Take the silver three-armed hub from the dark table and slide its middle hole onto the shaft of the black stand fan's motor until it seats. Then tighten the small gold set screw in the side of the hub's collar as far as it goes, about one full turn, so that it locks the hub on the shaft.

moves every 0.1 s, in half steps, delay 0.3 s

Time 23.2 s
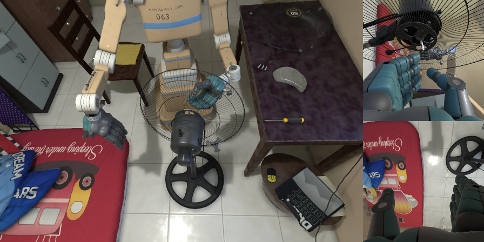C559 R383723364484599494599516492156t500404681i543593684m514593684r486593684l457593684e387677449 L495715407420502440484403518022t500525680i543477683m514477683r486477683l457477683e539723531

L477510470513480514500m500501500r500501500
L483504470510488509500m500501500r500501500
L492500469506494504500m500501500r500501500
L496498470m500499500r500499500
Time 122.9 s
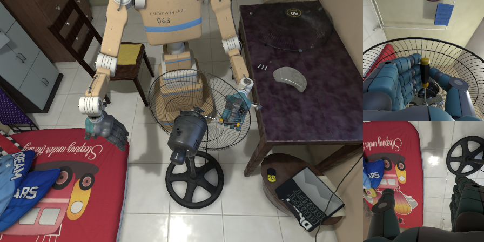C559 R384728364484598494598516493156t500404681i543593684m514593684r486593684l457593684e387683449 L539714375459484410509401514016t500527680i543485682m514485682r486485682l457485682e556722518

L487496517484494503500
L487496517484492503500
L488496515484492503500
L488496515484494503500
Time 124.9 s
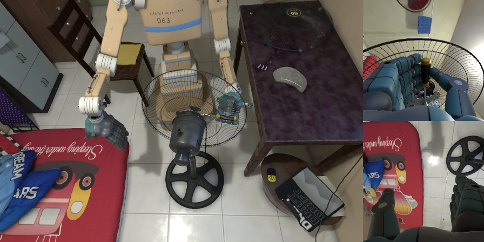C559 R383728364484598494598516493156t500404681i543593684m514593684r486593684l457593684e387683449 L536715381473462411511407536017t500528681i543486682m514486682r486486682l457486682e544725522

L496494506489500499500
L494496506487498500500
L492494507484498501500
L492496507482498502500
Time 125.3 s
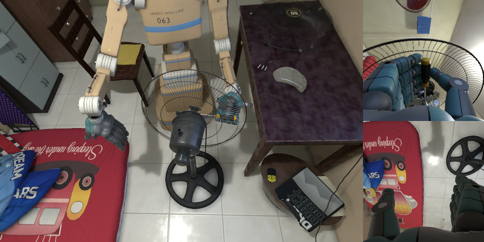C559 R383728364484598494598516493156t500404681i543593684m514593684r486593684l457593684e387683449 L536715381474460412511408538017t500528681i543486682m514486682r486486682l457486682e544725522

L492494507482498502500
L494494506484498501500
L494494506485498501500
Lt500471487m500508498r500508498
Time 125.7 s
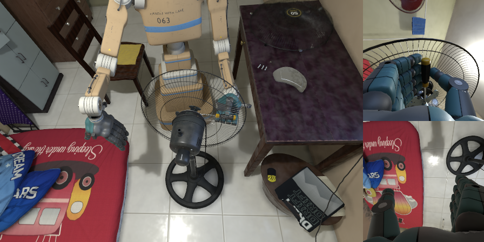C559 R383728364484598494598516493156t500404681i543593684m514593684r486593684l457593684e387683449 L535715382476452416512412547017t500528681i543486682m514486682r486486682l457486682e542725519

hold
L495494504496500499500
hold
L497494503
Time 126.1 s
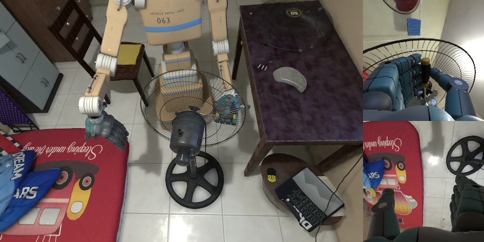C559 R383728364484598494598516493156t500404681i543593684m514593684r486593684l457593684e387683449 L535715382478448418512415551017t500528681i543486682m514486682r486486682l457486682e541725517

hold
L495494504494500500500
L496494506490500501500
L493494504487500500500
L493494504485498501500
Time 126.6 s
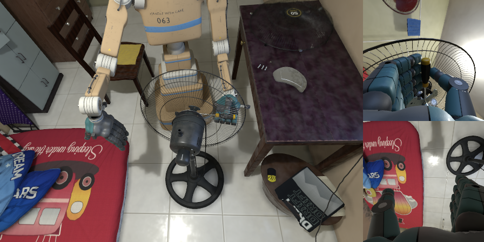C559 R383728364484598494598516493156t500404681i543593684m514593684r486593684l457593684e387683449 L535715382478448418511415551017t500528681i543486682m514486682r486486682l457486682e541725517

L492494507484498501500
L492494507484498501500
L492494507484498501500
L494494506484498501500
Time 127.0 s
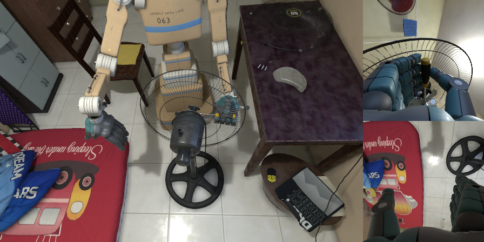C559 R383728364484598494598516493156t500404681i543593684m514593684r486593684l457593684e387683449 L535715383480441422512419558017t500528681i543486682m514486682r486486682l457486682e540724513

L494494506487498500500
hold
hold
hold
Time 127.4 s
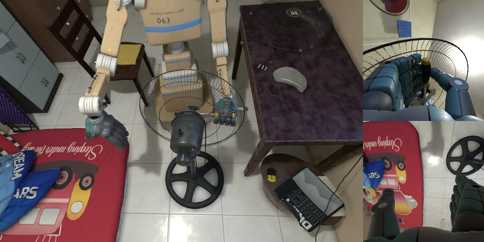C559 R383728364484598494598516493156t500404681i543593684m514593684r486593684l457593684e387683449 L534716384482436425511423563017t500529681i543486682m514486682r486486682l457486682e539723510

hold
L495492504501502497500
L498490505509502497500t500470486m500507498r500506498l500509497
L498490507514500497500
L500492506514500497500
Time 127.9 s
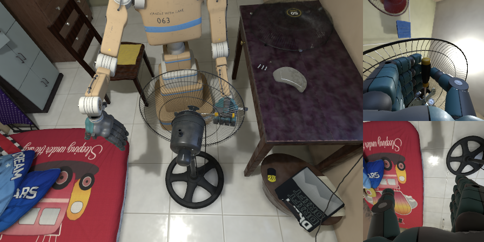C559 R383728364484598494598516493156t500404681i543593684m514593684r486593684l457593684e387683449 L534716384482437424511422562017t500529681i543486682m514486682r486486682l457486682e539723511

L504494505512502498500
L507496502508500499500
L511496502504500501500
L513498502m500509497r500509497l500511495
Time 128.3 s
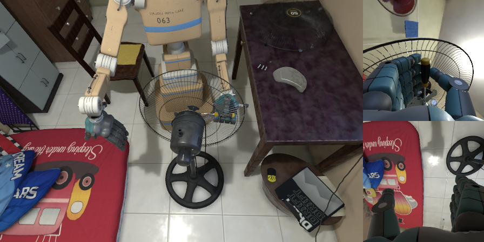C559 R383728364484598494598516492156t500404681i543593684m514593684r486593684l457593684e387683449 L534715384480447417510415552017t500527680i543485683m514485683r486485683l457485683e540725519

L518498504502500499500
L520498508504500501500
R501494504 L520496521507500502500
L517492532511500501500
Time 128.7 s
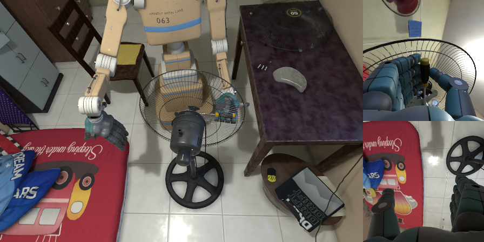C559 R383728364484598494598516493156t500404681i543593684m514593684r486593684l457593684e387683449 L535715384480450416509413549016t500527680i543485683m514484683r486484683l457485683e541726521

L517488545516502499500
L516484554519504500500
L512482555519504500500
L507482546516502499500
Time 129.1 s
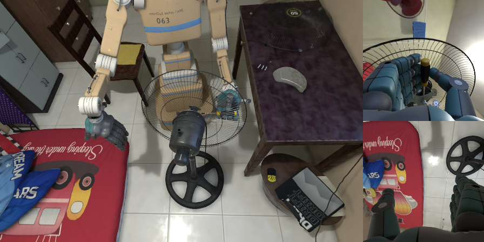C559 R383728364484598494598516493156t500404681i543593684m514593684r486593684l457593684e387683449 L538714389480459411507409540016t500526679i543484683m514484683r486484683l457484683e542727531

R501498502 L505484532512500498500t500474489m500512496r500512496l500513495
L503486520508500499500
L502490512
R501496502
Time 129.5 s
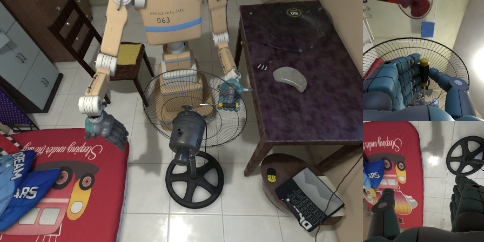C559 R383728364484598494598516492156t500404681i543593684m514593684r486593684l457593684e387683449 L540711399478472407506404528016t500525679i543483683m514483683r486483683l457483683e544727544

hold
hold
L507494508500500500500
L517492518504502499500
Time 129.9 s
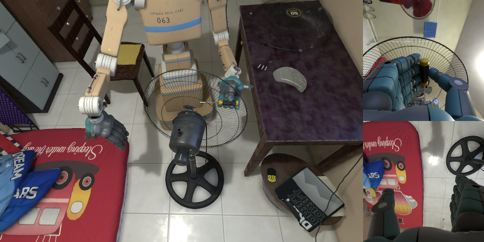C559 R383728364484598494598516493156t500404681i543593684m514593684r486593684l457593684e387683449 L540710400478473406507404526016t500525679i543483684m514483684r486483684l457483684e545727545

L529490530508502499500
L543486540511504501500
L559484550515506499500
R501496504 L570482550520510497500t500475490m500513495
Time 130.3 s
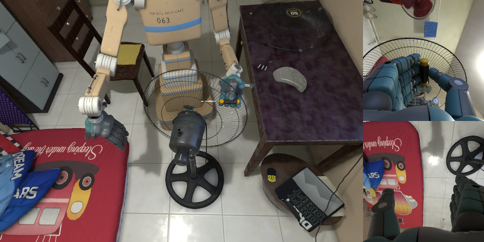C559 R383728364484598494598516493156t500404681i543593684m514593684r486593684l457593684e387683449 L544710403477476406506403523016t500525679i543483684m514483684r486483684l457483684e549726549

L577484541525512498500
L583486527529514499500
L585490509530514496500
L586492492532512495500
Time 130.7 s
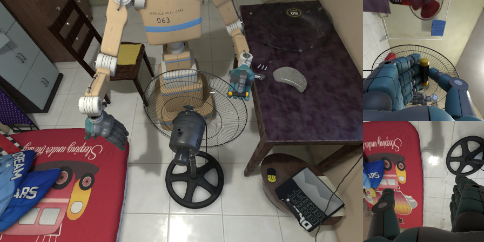C559 R383728364484598494598516493156t500404681i543593684m514593684r486593684l457593684e387683449 L558707413470492405506400507016t500525679i543483684m514483684r486483684l457483684e575714560

L585496482534510495500
L583498476533508493500
L578502474535506492500
L571504472535504492500
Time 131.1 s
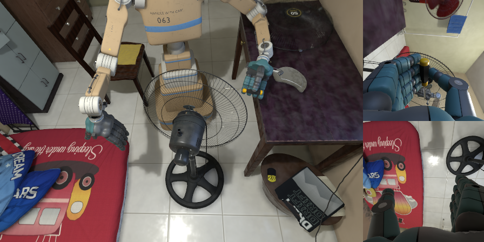C559 R384728364484598494598516493156t500404681i543593684m514593684r486593684l457593684e387683449 L573707412461513409503401485016t500525679i543483684m514483684r486483684l457483684e597696558

L564506472535502492500
L560506471537498490500
L554506473536496488500
L549504475536494488500t500476490r500513495l500514494
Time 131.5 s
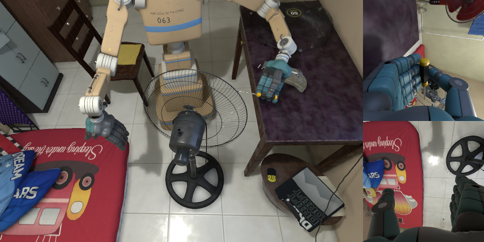C559 R384728364483598494598516493156t500404681i543593684m514593684r486593684l457593684e387683449 L591710405458542419496410456016t500525679i543483684m514483684r486483684l457483684e609681542

L543504477536492488500
L540504476535492486500
L537504477533494486500
L533502478533492486500
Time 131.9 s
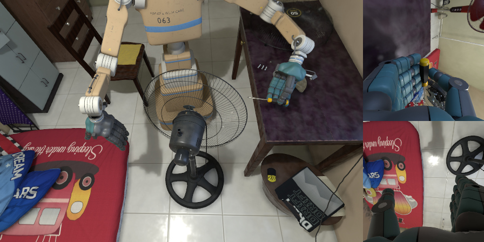C559 R384728364483598494598516493156t500404681i543593684m514593684r486593684l457593684e387683449 L603712399465566433491426433016t500525679i543483684m514483684r486483684l457483683e608679526

L530502481533492486500
L528502482535492486500
L526500485533490486500
L523500488533490486500
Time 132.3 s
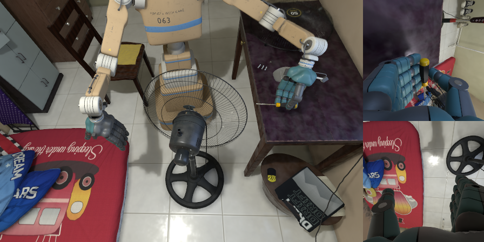C559 R384728364483598494598516493156t500404681i543593684m514593684r486593684l457593684e387683449 L612714395476583451489447416016t500525679i543483684m514483684r486483684l457483683e603677506

L520502491533490485500
L514504493528490484500
L509510495525492485500
L505514496520494489500
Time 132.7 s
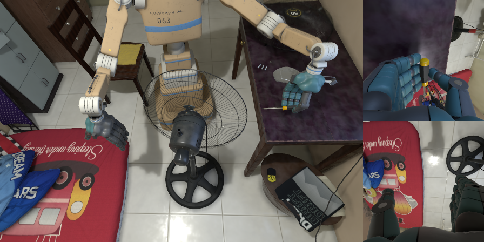C559 R384728364483598494598516493156t500404681i543593684m514593684r486593684l457593684e386684449 L619716392487595472492471405016t500525679i543483684m514483684r486483684l457483683e595670486

L501518497513498494500t500477491l500515493
L497518499507500496500
L496514499
L496506501
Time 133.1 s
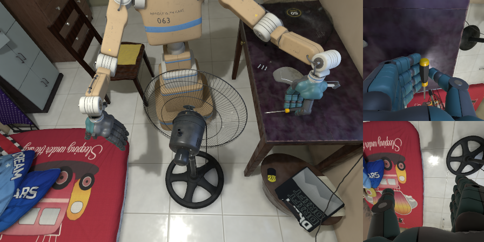C559 R384728364483598494598516493156t500404681i543593684m514593684r486593684l457593684e386684449 L622719391495599487496486401016t500525679i543483683m514483684r486483684l457483683e587663474

L495502504499500498500
hold
hold
hold
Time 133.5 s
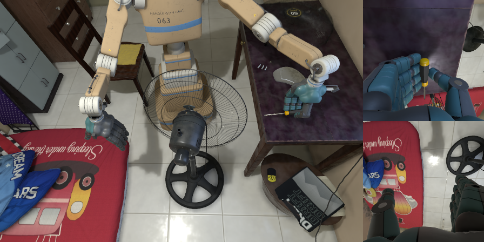C559 R384728364484598494598516493156t500404681i543593684m514593684r486593684l457593684e386684449 L622722390496599488495488401016t500525679i543483683m514483683r486483683l457483683e586662472

hold
L496498506
L496502506
L495506504
L495506504
L495504504
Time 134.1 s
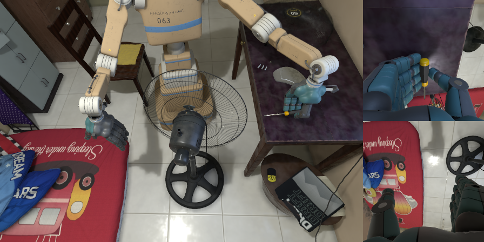C559 R384728364484598494598516493156t500404681i543593684m514593684r486593684l457593684e386684449 L622723390496599488495488401016t500525679i543483683m514483683r486483683l457483683e585662472

L496504506
L494504506
L494504506
L496504506
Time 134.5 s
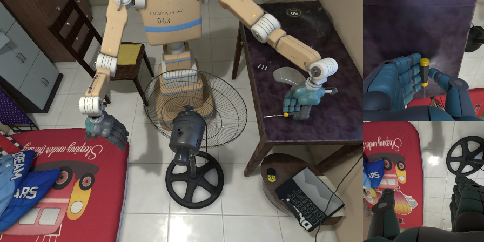C559 R384728364484598494598516493156t500404681i543593684m514593684r486593684l457593684e386684449 L622725389496599488495488401016t500525679i543483683m514483683r486483683l457483683e584662471

L496502506
L494500506
L494502508t500477492m500514494
L494502508
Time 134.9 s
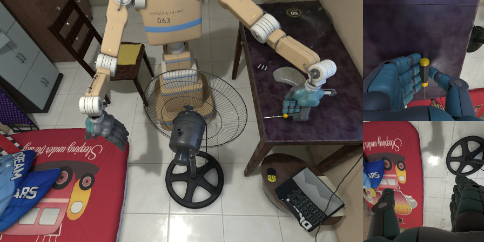C559 R384728364484598494598516493156t500404681i543593684m514593684r486593684l457593684e386684449 L622728389496599488495488401016t500525679i543483683m514483683r486483683l457483683e584661470

L492502509
L494494508
hold
L494494508
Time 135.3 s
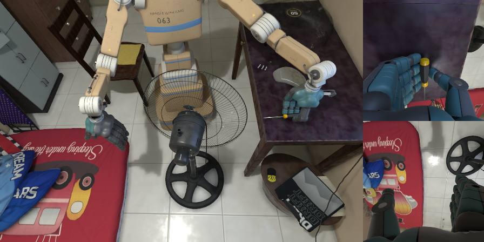C559 R384728364484598494598516493156t500404681i543593684m514593684r486593684l457593684e386684449 L622728389496599488495488401016t500525679i543483683m514483683r486483683l457483683e583661470

hold
hold
hold
L494496506t500483495i500508497m500509497r500509497l500511496
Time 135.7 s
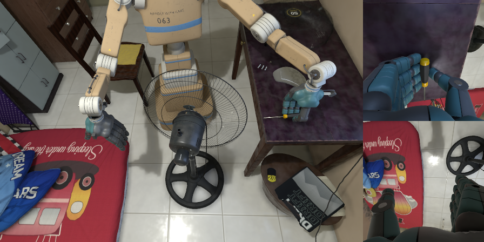C559 R384728364484598494598516493156t500404681i543593684m514593684r486593684l457593684e386684449 L622728389496599488495488401016t500526679i543483683m514483683r486483683l457484683e584661470

Lt500495499i500502499m500503499r500503499l500503499
L494496506t500501500i500499500m500499500r500499500l500499500
Lt500501500i500498500m500498500r500498500l500498500
Lt500501500i500498500m500498500r500498500l500498500
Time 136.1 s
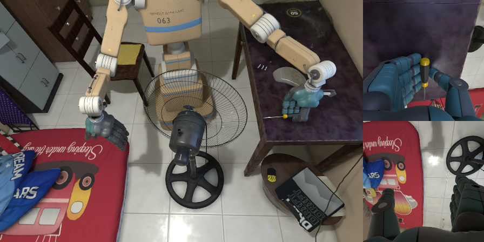C559 R384728364484598494598516493156t500404681i543593684m514593684r486593684l457593684e386684449 L622728389496599488495488401017t500526680i543483683m514483683r486483683l457483683e583661470

hold
Lt500500499i500499500m500499500r500499500
Lt500501499i500498500m500498500r500498500l500498500
Lt500503499i500496500m500496500r500496500l500497500
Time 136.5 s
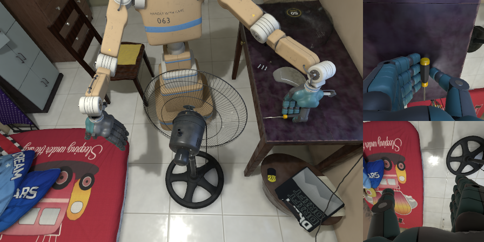C559 R384728364484598494598516493156t500404681i543593684m514593684r486593684l457593684e386684449 L622728389496599488495488401021t500528680i543481683m514481683r486481683l457481683e583661470

Li500495500m500495500r500497500
Lt500501500m500497500
Lt500501500i500494500m500496500r500496500l500497500
Lt500502501i500489500m500492500r500492500l500492500
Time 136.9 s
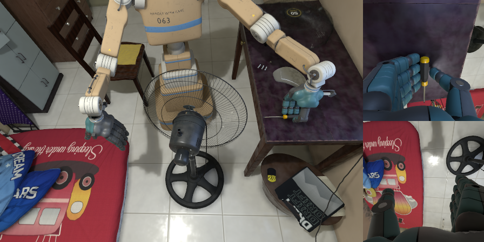C559 R384728364484598494598516493156t500404681i543593684m514593684r486593684l457593684e386684449 L622728389496599488495488401026t500530679i543479683m514479683r486479683l457479683e583661470

Li500488500
L495494510i500489500
Lt500503501i500489500m500496501r500496501l500496501
L494494508t500504500i500489500
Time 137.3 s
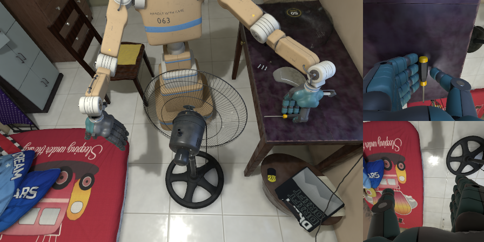C559 R384728364484598494598516493156t500404681i543593684m514593684r486593684l457593684e386684449 L622728389496599488495488401034t500531680i543472683m514472683r486472683l457472683e583661470

Lt500503500
L492494509
hold
hold
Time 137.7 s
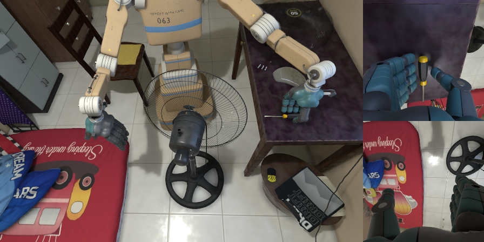C559 R384728364484598494598516493156t500404681i543593684m514593684r486593684l457593684e386684449 L622728389496599488495488401041t500534680i543468683m514468683r486468683l457468683e583661470

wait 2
L494488508
L494480508
L495466510i500498500m500501500r500501500l500501500
L496454514i500501500
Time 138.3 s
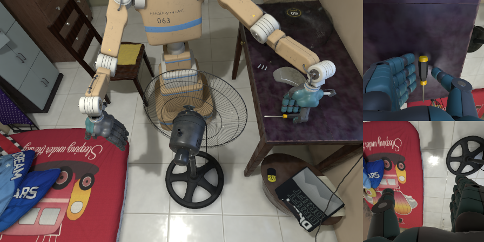C559 R384728364484598494598516493156t500404681i543593684m514593684r486593684l457593684e386684449 L622728389496599488495488401042t500535680i543467684m514467684r486467684l457467684e584662471

L497442522
L496436533
L496434539
L499438540
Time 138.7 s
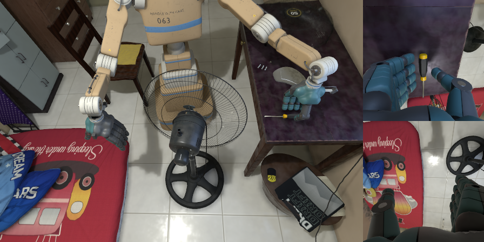C559 R384728364484598494598516493156t500404681i543593684m514593684r486593684l457593684e386684449 L622721390496599488495488401042t500535680i543467684m514467684r486467684l457467684e587663474

L498454532
L497470522
L497484510
hold
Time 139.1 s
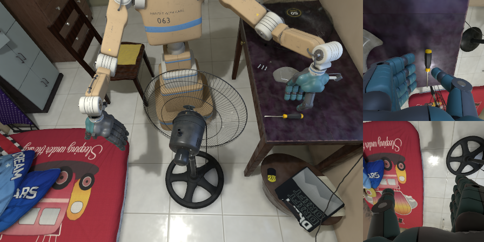C559 R384728364484598494598516493156t500404681i543593684m514593684r486593684l457593684e386683449 L622708398497599488495487401042t500535680i543468684m514468684r486468684l457468684e593665481

hold
hold
hold
hold
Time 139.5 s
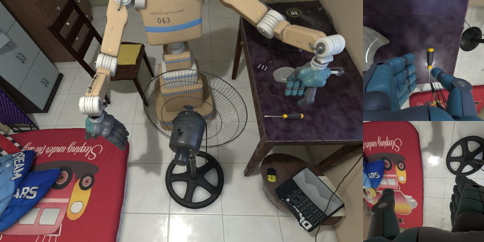C559 R384728364484598494598516493156t500404681i543593684m514593684r486593684l457593684e387683449 L622706399496599488495488401042t500535680i543468684m514468684r486468684l457468684e594665481

L495494504
hold
L495494504
hold
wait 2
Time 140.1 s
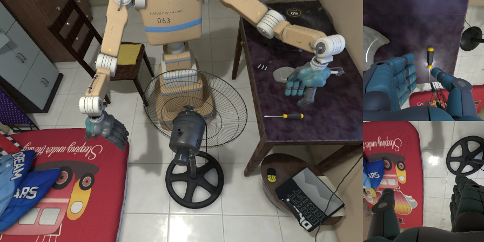C559 R384728364484598494598516493156t500404681i543593684m514593684r486593684l457593684e386684449 L622706399496599488495488401042t500535680i543468684m514468684r486468684l457468684e594665482

hold
hold
hold
hold
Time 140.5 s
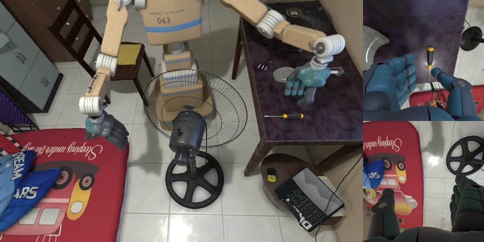C559 R384728364484598494598516493156t500404681i543593684m514593684r486593684l457593684e386684449 L622706399496599488495488401042t500535680i543468684m514468684r486468684l457468684e594665482

hold
hold
hold
hold
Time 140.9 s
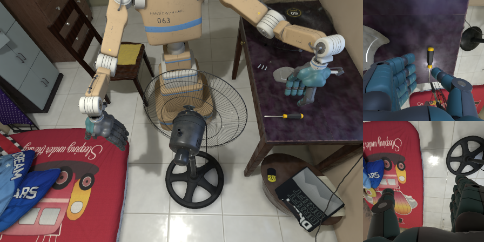C559 R384728364484598494598516493156t500404681i543593684m514593684r486593684l457593684e386683449 L622706399496599488495488401042t500535680i543468684m514468684r486468684l457468684e594665482

done
